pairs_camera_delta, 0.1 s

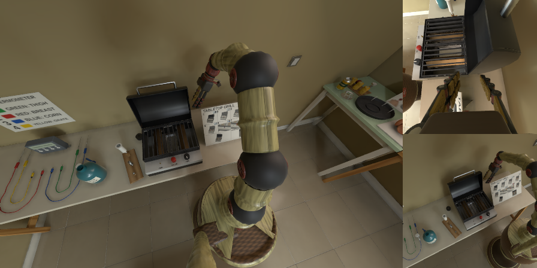R -39 -210 874, -43 58 70, -22 -81 54, 54. Base. Camera 942, 0 -53 -85

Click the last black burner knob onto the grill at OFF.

position x=-2 y=-25 z=+35 rotation rx=-2.0 ry=-10.9 rz=-3.2 | base forward=+0 left=+0 turn_left=+0.0
